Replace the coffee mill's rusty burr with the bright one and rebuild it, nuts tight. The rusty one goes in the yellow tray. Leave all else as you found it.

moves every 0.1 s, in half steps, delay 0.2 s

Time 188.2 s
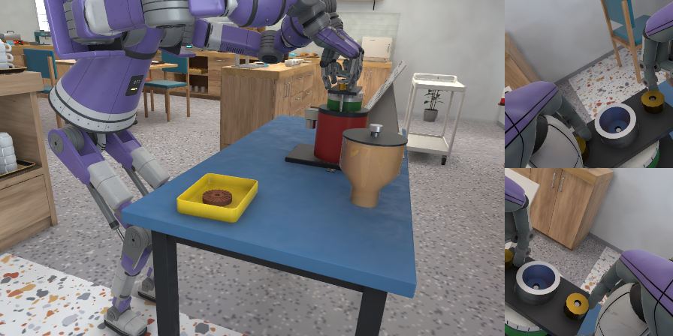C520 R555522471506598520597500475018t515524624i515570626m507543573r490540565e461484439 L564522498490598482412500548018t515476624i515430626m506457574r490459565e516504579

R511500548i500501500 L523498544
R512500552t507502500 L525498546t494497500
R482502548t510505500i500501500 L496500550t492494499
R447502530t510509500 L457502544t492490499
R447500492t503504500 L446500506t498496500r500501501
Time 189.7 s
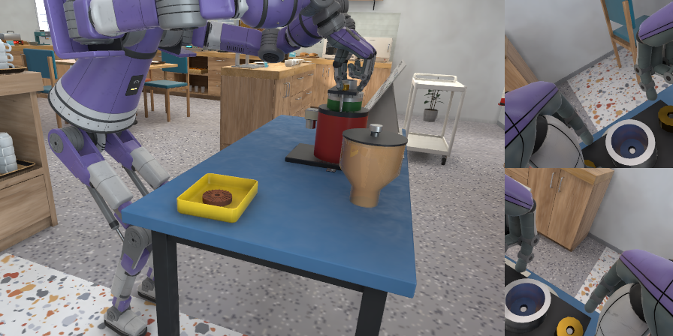C520 R560522473505598520597500475020t508521624i515569625m507543574r490540566e465483444 L570522500490598482412500548021t521480625i515431626m507456574r490460566e516504580

R447502530t509509499 L456502546t492490499e488510565
R447500492t503503500 L446500508t498496499e492508537
R473498463t499500500 L466498470t501500500e501500492
R489502452 L478502456
R489502442 L474502447
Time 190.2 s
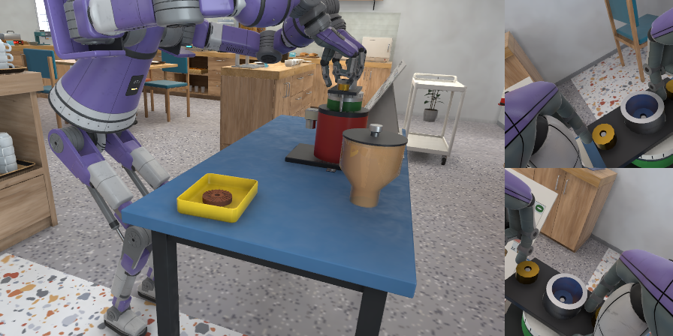C520 R553522481506598520597499476018t517524624i516571626m507543574r490540566e461483439 L565522508491598482412501547017t513475624i514428625m507456574r490460566e515505588

R516502448i498493499 L502502446i502509499
R553498472i499490499 L544498454i503512499
R555500509i500497500 L556500494i501504500
R527502537i501500500 L534504530i500500501
R511500546i500501500 L523500544i499498500
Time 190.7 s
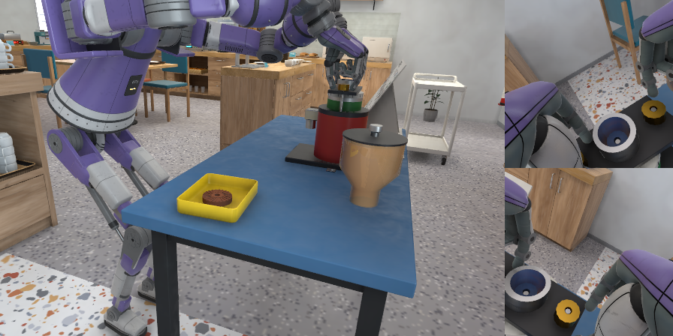C520 R559522470505598520597500475017t516524624i515569625m507543574r490540566e463484442 L568522497490598482412500548017t514476624i516431625m507456574r490460566e516503577

R512500554i500501500 L527500547
R483502546t510506500 L496502550t492494499
R445502530500500500500t509510500 L455502544t493490498e488510565
R445500491t502504500 L444500507t498496499
R473498465t499500500 L464496472t501499500
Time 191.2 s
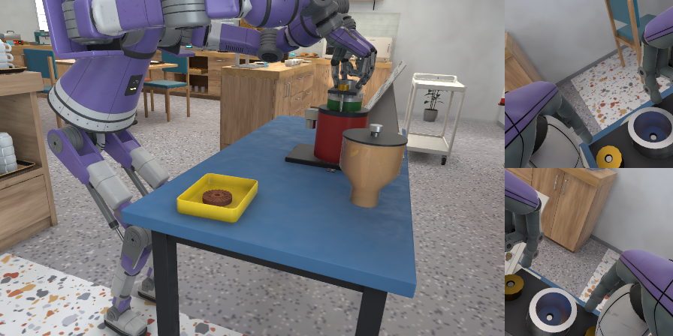C520 R559522481505598520597500475019t516522624i515570625m507543574r490540566e463483442 L570523508490598482412500547019t514478624i515430625m507456574r490460566e515505588

R489502452t497499500 L477502456t502501501
R489502442 L474502447
R515502446t499499500i498494499 L502500446i502510500
R553498472i499490499 L545498456i503512500
R553500510i500497500 L554500494i501504500
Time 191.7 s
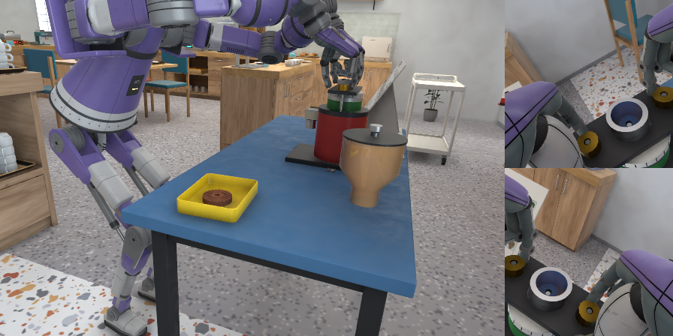C520 R553522473505598520597500476019t515524624i515574626m507543574r490540566e459484436 L563522501490598482412500547020t514476625i514425625m507456574r490460566e516505582

R527502537i500499500 L534504530i500499500
R511500546i500501500 L523498544i499498500
R515502549 L528498543t494498499
R498502524t509506500 L506500525t492494499
R471502489t509510500e474490461 L471502502t493489498e497504522
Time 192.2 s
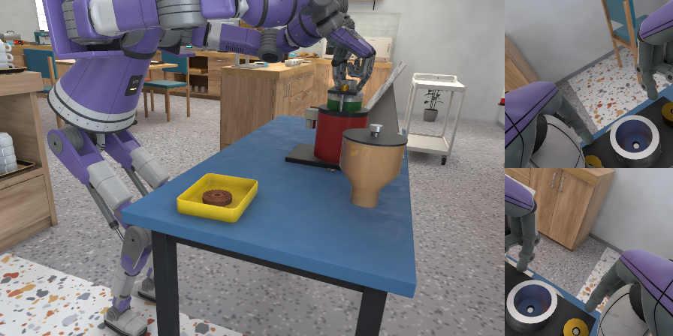C520 R561522476505598520597501475025t508516624i515569625m507543574r490540566e466484446 L571522501490598482412500548025t521484626i515430626m507456574r490460566e516504580

R465500476t503505500 L462502486e498502514
Lt501499500
Rt498499500
Rt498499500
L500500500t501501500
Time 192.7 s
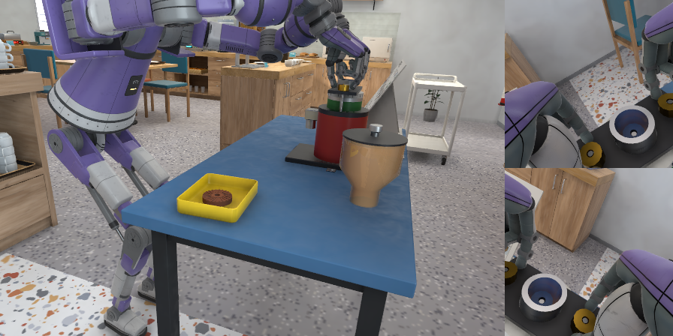C520 R557522476505598520597500475016t517525625i515570625m507543574r490540566e462482441 L567522503491598482412500548016t513475624i515430626m507456574r490460566e516504583

hold
L498498500
R500500500 L498498500
hold
hold
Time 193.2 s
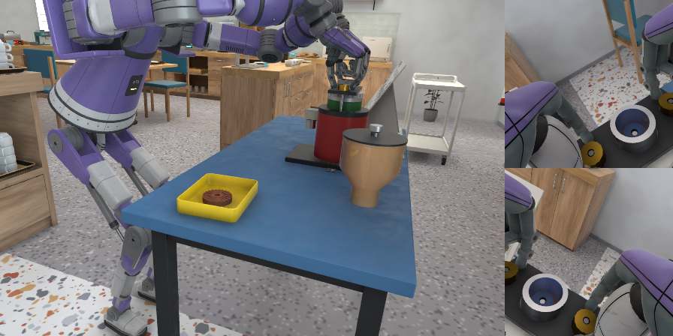C520 R557522476505598520597500475017t516524625i515570625m507543574r490540566e462482441 L567522503490598482412500548018t515476624i515430626m507456574r490460566e516504583

hold
R484500522 L492500527
R472500538 L483502546
R477500519 L484502524
R489500480 L485500479i500505499
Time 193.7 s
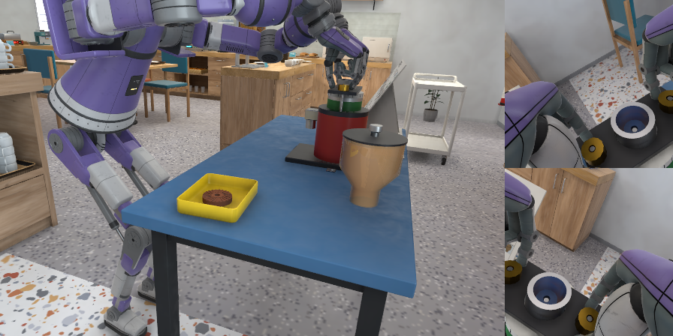C520 R555522480505598520597500475020t516524625i514575626m507543574r490540566e462482440 L566522507490598482412500548020t515476624i515425626m507456574r490460566e515505588

R489500452i501493499 L477500456i501507499
R487500443i500492499 L472500449
R516500450i499487498 L504500450i502513498
R555498474i500488498 L547498459i502513498
R555502509i500499500 L554500494i500502500
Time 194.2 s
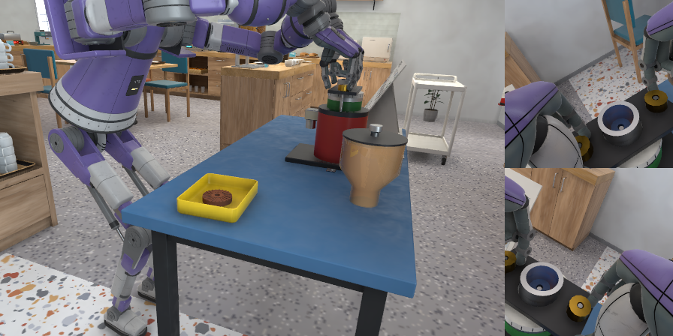C520 R554522471505598520597500475017t516524625i515569625m507543574r490540566e459482436 L563522499490598482412500548018t515476624i515430625m507456574r490460566e516505582

R527504535i500503501 L534502528i500498501
R511498546 L522498544i499496501
R512500552t506502500 L525498546
R482502548t510505500 L496500550t492495499e495498548
R445502530t509510499 L454502546t492490499
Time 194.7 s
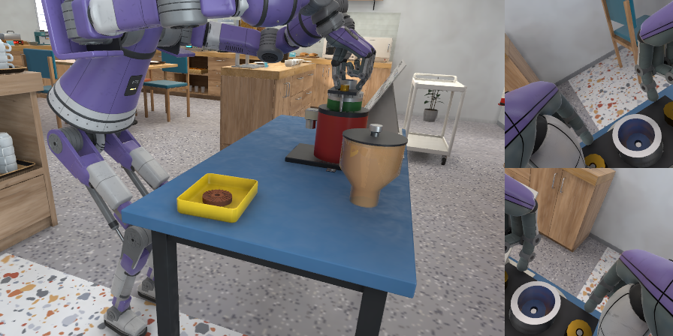C520 R561522477505598521597501476025t509516625i515569626m507543574r490540566e466483446 L571522503490598482412500548025t520484625i515430625m507456574r490460566e516504581

R445500491t502503500 L446502508t498496500
R473498463t499500500 L466498470t501499500
R490502450 L477500454t502501500
R489504442t498499500i498501499 L472502447
R517502442i498497499 L502500446i503510499
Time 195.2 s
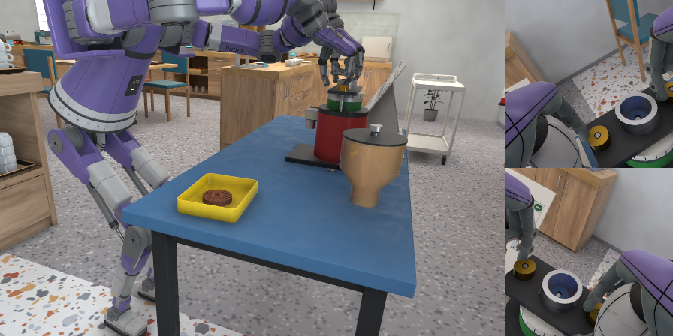C520 R554522479505598521597500477019t516524624i518573626m507543574r490540566e460482438 L565522506491598482411501546021t514476624i513421626m507456574r490460566e515505587

R553500470i498491498 L544498454i503513499
R555500509i500497500 L554500492i501504500
R527504537i500499500 L534504530i499500500
R511498546 L523498544i499498500
R513500549t507502500 L528498543
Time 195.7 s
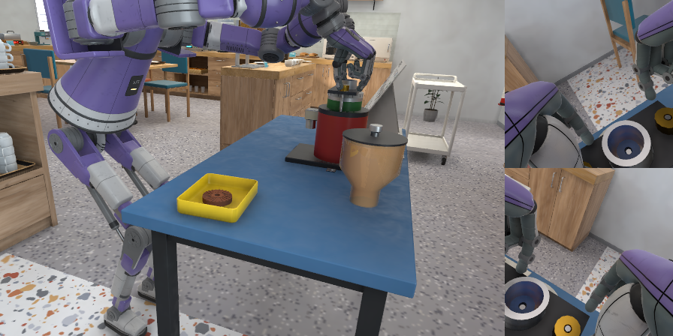C520 R561522472504598520597501475019t509522624i515570625m507543574r490540566e464483443 L570522498489598482412499548018t521478625i516431625m507456574r490460566e516504578

R496502526t511504500 L506502527t490497499
R471504502t516508501 L474502510
R472504487t514510500 L472502500t487490498
R483502489t504504500 L483500493t496496499
R496500497t498500500 L496500497t501499500
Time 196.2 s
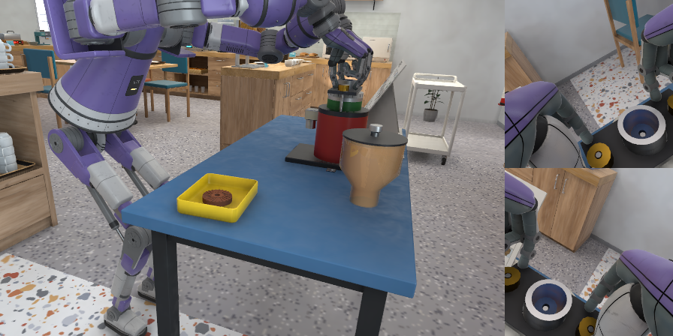C520 R558522477505598520597500476017t518524624i515570625m507543574r490540566e463483441 L568522503490598482412500547018t514477624i515430625m507456574r490460566e516505583

Rt496498500 Lt503501501
Rt496498500
hold
Rt499505500i500496500 Lt500495500i500504500
hold
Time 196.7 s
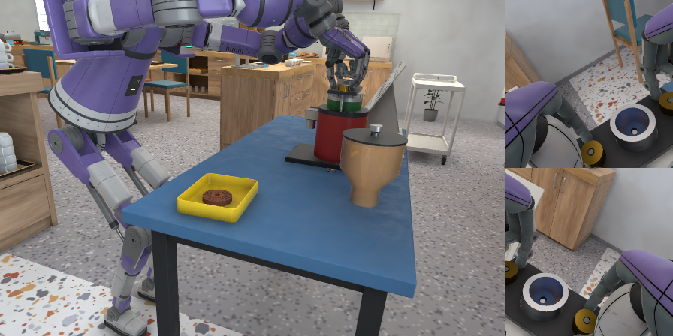C520 R557522476505598520597500475017t516524624i515570625m507543574r490540566e462483440 L567522503490598482412500548018t515476624i515430625m507456574r490460566e516505583

Ri500496500 Lt500495500i500504500
Rt500504500i499500500 Lt500496500i500505500
Rt500505499i500494499 Lt501495499i501505499
Rt501518494i503481494m500500498r500501498 Lt502482494i503518494m500500498r500499498
Rt503529488i506470487m500500497r500500497 Lt503471488i505529488m500500497r501500497
Rt503532486i506467485m500500497 Lt504468485i505532485m500500497
R500500500500506500500t503532486i506467485m500500497r500500497 L500498500500506500500t504467485i505532485m500500497r500500497
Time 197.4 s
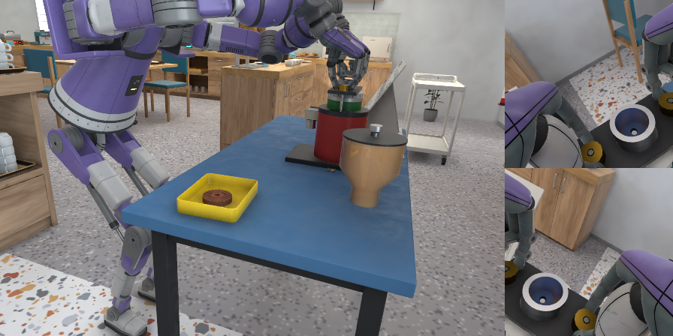C520 R557522476505598520597500475009t516530624i515565625m507543573r490541565e462483440 L567522503490598482412500548009t515470624i516435625m507456573r490460565e516505583

R500498500500518500500t503532486m500500497r500500497 L502498500500520500500i506532485m500500497r500500497
R500498500500526500500m500500497 L502498498500530500500t504468486m500500497r500500497e500494500
R500500502500530500500m500500497r500501497 L500498498500534500500m500500497r500500497
R498500502500530500500 L500498498500534500500
R498500500500530500500m500500497r500501497 L500498498500536500500m500500497r500499497
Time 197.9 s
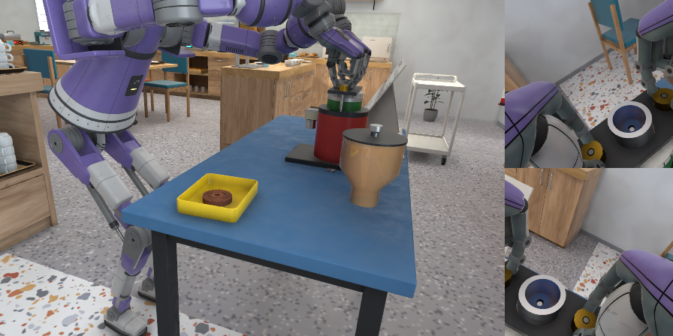C520 R557522476508598520593500463008t514531624i517564625m507543568r490540561e463481442 L567522503488598484420500560008t517469624i515436625m507456568r490460561e516504583

R498500500500530500500 L500498498498536500500
R498500500498530500500t508532486m500500497r500501498 L499498496498536500500t498468485m500500497r500499498
R498500498498526500500 L499498496500530500500
R498500498500518500500t512531486m500501498r500501499 L497498495500522500500
R498500498500512500500 L496498497500514500500m500499499r500499499
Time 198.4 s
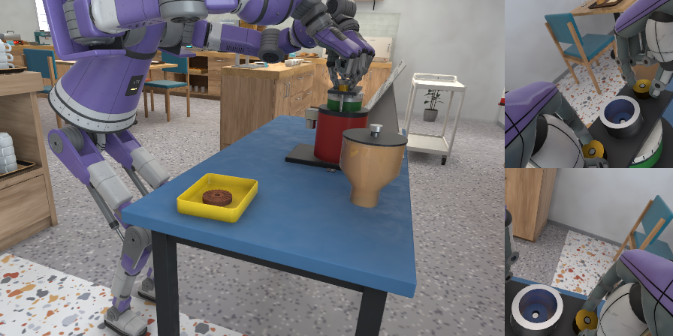C520 R557522476513598517580500440006t510532623i518564625m507543564r490542557e465479446 L568523503484598488442501581007t520469624i515436625m507456564r490459557e516503579

R498500498500510500500 L496498497500512500500
R498498498498510500500 L497498495500512500500t496468486i506532485r500499499
R498498498500510500500t514531486m500501500 L497498495500512500500
R498500498500510500500 L496498497502512502500
R498500498500512500500 L496498497502514502500
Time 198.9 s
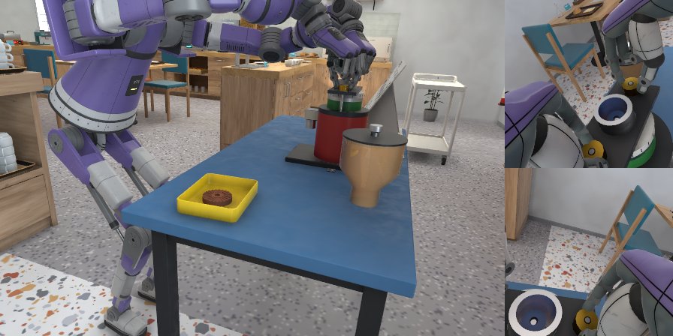C520 R557522476514598515573500432007t510532623i518564625m507544563r490543556e466479448 L568523503483598490452501588008t520469624i515436625m507455563r490458556e516503577

R498500500500500500500t515532486 L498500500500500500500t495468486i506533485r500499500
hold
hold
R500500500
Lt495468485
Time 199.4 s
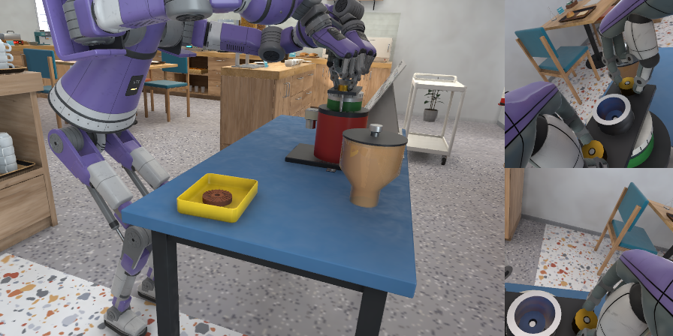C520 R557522476514598515572501430008t512532623i518565625m507545563r490543556e466479448 L568523503482598490454501589008t519469624i515436625m507455563r490457556e516503576

Rt513529487i503469486 Lt497471488i505530487
Rt506514496i500486496 Lt497486496i503514496
R500498500500500500500t500499500i501500500 L498498498500500500500t500501500i499500500
Ri501501500 L498498498i499499500
Rt501498500i501501500 Lt500501500i500498500
R500488500t501498500i500502500 L500490502t500501500i500498500
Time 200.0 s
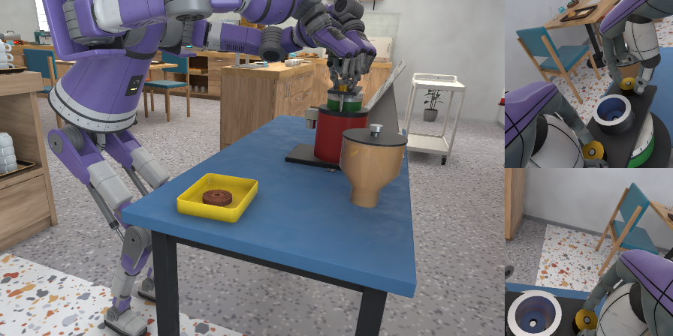C520 R557522476514598516572501431011t511530624i518566626m507545563r490543556e466479448 L568522503483598490454501589011t519471625i515434625m507455563r490456556e516503576

R500474500t501497500i500503500 L500474502t500503500i500497500
R498454498500502498500t502488500i499510500m500499505r500499504 L499454504t498512499i500491500m500501505r500502504
R497440491502502498500t502486501i498513500m500499506r500499505 L496438510502498498500t497512500i500490500m500502507r500503506
R491438466507504491500t502488501i497509500m500500506r500499505 L487432532505488497500t497508500i500493500m500501509r500503507
R482450436513508482500m499500506r500499505 L474438561507478495500r500501506
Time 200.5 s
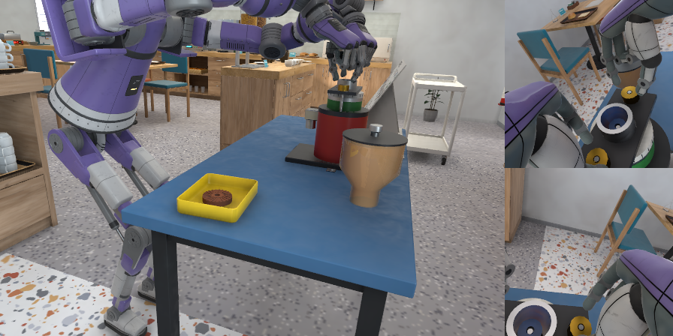C520 R557514476515598516571500430025t513520624i517576626m507544567r490542559e465475448 L567514504483598490454501589024t518480624i515426625m507456567r490458559e517498575

R473472415518512474500t501498500m499499505r500499505 L465450582507472493500m499499504r500500504
R471486402520514473500 L459456593509468491500t499500500m499500502r500500503
R470498396520516473500m500500502 L458460599512464490500
R472500396521516471500 L458460601512464490500m500500501e472480589
R471500398521514471500 L459462597509466491500e469476582
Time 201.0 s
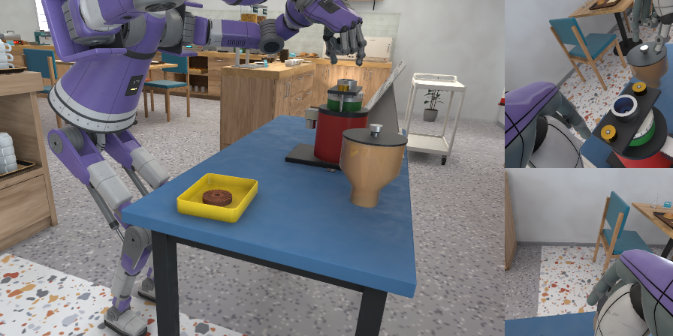C520 R551506455537589527563497422032t515514624i515580626m506543573r490541566e450477428 L559501524492600494433499574028t516483624i515423625m506457573r490460566e514496595

R469500398523514471500 L462466591509468493500
R469502398523514469500 L471484570509474495500
R471504400521514469500 L481504542505484497500
R472512405521514471500 L491514519
R473522411523512469500e429538473
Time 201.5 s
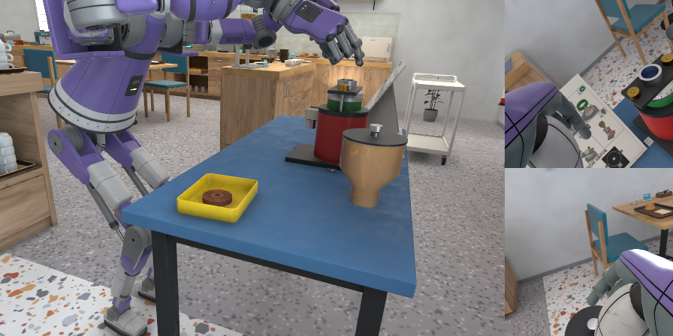C520 R544506430562570535552497415032t515514624i515580626m506544574r490541566e430487414 L551495544500600500417500555028t515483624i515423625m506456574r490460566e507492612

R476536421523508469500
R475552429521506467500
R476570444521502467500 L500502498502500500500
R480582460519498467500
R484592475517496468500
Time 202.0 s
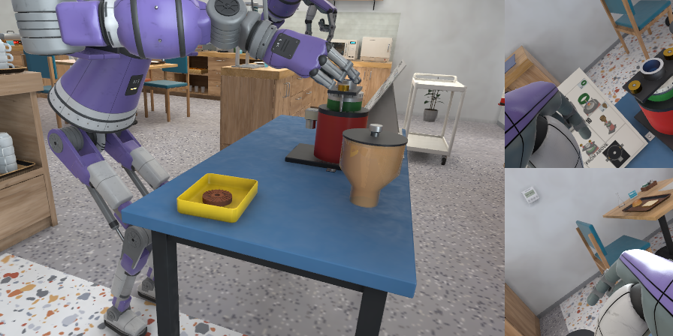C520 R539515410581542542546500411032t515514624i515580626m506544574r490541566e414499409 L551496544500600500416500555028t515483624i515423625m506456574r490460566e506492613

R488592488516494472500
R491592495514494474500 L502500502
R496594497514494476500
R502600498514496478500
R514572504509498483500
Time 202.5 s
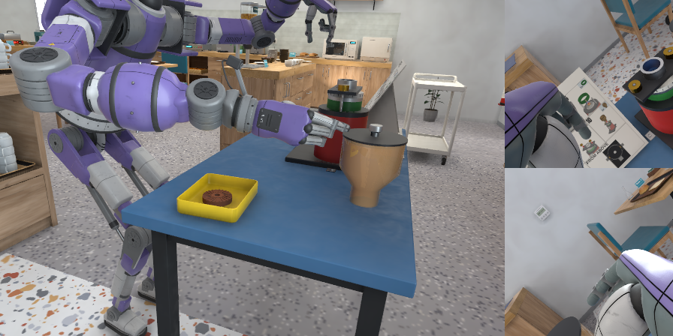C520 R536538407585516550551501414032t515514624i515579626m506544574r490541566e409525415 L551496544500600500416500555028t515483624i515423625m506456574r490460566e506492613

R517546511
R513518508
hold
hold
hold
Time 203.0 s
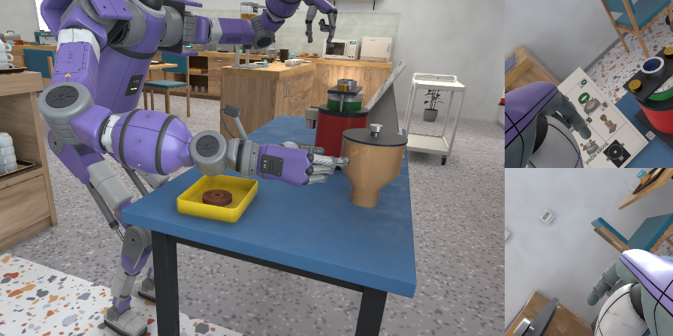C520 R538548408585507551552500414032t515514624i515579626m506544574r490541566e413536422 L551496544500600500416500555028t515483624i515423625m506456574r490460566e506492613

hold
hold
R502500502 L502502500
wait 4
Rt500494501i500508499m500501505r500500501
Rt499478499i501525495m499512524r500501516
Rt501461491i504536490m498546540r498525542
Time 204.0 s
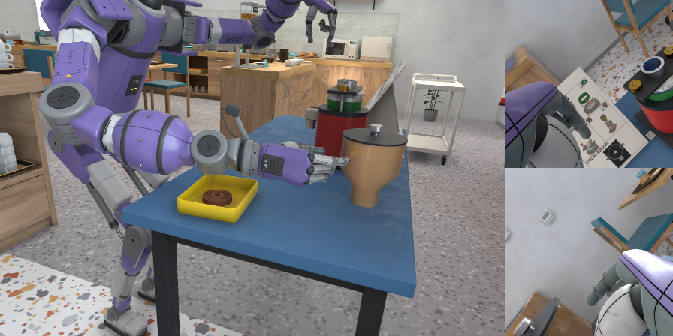C520 R538548409585507551552500414032t515514624i515580626m506544574r490541566e414536422 L551497544500600500416500555028t515483624i515423625m506456574r490460566e506493613

Rt500459483i506540483m498577530r497561547
Rt500469483i504528486m499575510r495588522
Ri503515490r500569498
Rt500494494
Rt501498497r502510494
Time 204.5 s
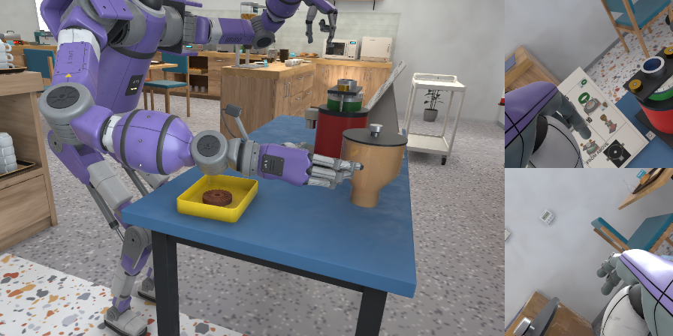C520 R538548409585507551552500414096t515467611i520627609m504621613r486610615e414536422 L551497544500600500416500555028t515483624i515423625m506456574r490460566e506493613

R502500502m500501499
R511500508
R522502514
R535502522
R544502529
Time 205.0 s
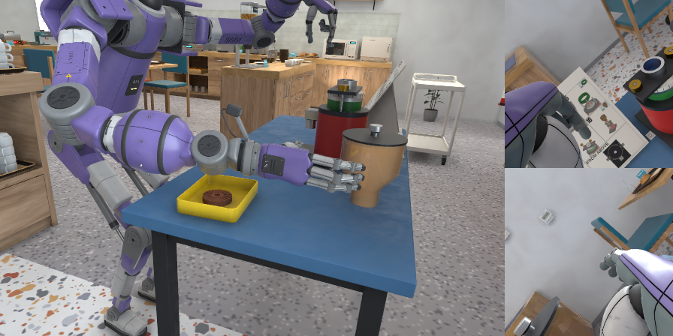C520 R540548410585507551552500414096t515463606i521629607m504630608r488630605e416537423 L551496544500600500416500555028t515483624i515423625m506456574r490460566e506493613

R548502532
R548504530
R546504529
R544502529
R537502524
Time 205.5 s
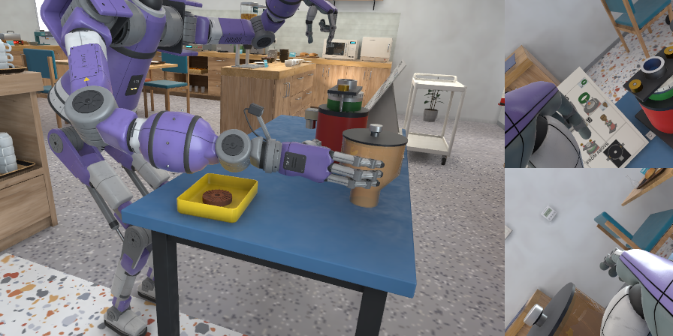C520 R551549417585507552552500414096t515463606i521629607m504630608r488630605e427539429 L551497544500600500416500555028t515483624i515423625m506456574r490460566e506493613

R533500521
R528500516
R522500514
R513498508
hold
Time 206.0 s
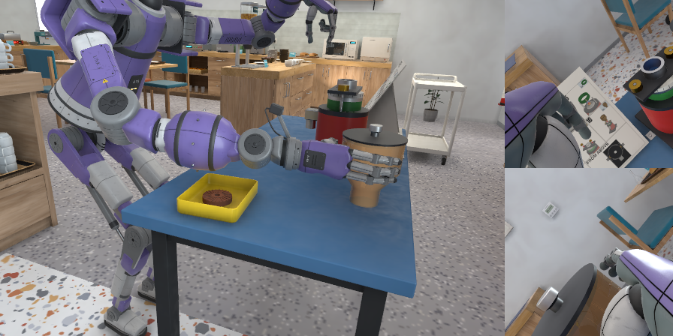C520 R560549422585507552552500414096t515463606i521629607m504630608r488630605e435539434 L551497544500600500416500555028t515483624i515423625m506456574r490460566e506493613

hold
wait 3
Rt500505506i500495505m500495505r500494505
Rt500511509i500489509m500489509r500489509
Rt500512509i500489509m500488510r500488510
Rt500510507i500488509m500487509r500488509
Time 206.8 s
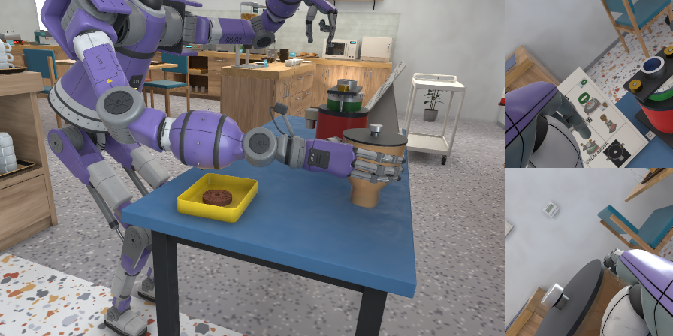C520 R561549423585507551552500414096t515466609i521627609m504628611r488628607e435539434 L551497544500600500416500555028t515483624i515423625m506456574r490460566e506493613

Rt500505504i500489508m500488508r500488508
Rt500494497m500488507r500487506
Rt500497497i499497500m500500499r500497502
Rt500512504i499494500m500501497r500501499
Rt501529511i499490502m500496498r500505498
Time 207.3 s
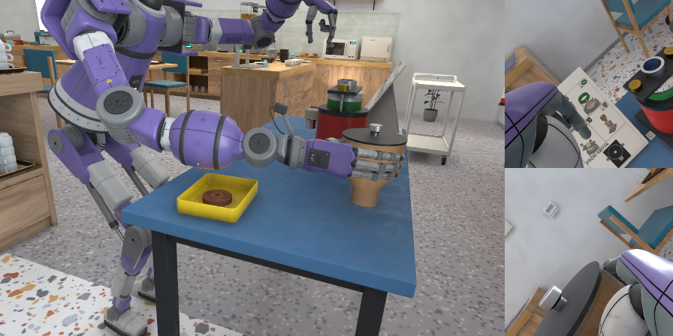C520 R561549423585507551552500414096t516472615i522612621m504609624r488609620e435539434 L551497544500600500416500555028t515483624i515423625m506456574r490460566e506493613

Rt501531510i500481506m500488503r500494502
Ri500480506r500494502
Rt500524505i499476506m500487504
Rt500526505r500496501
Rt500528505m500490502 L500500502
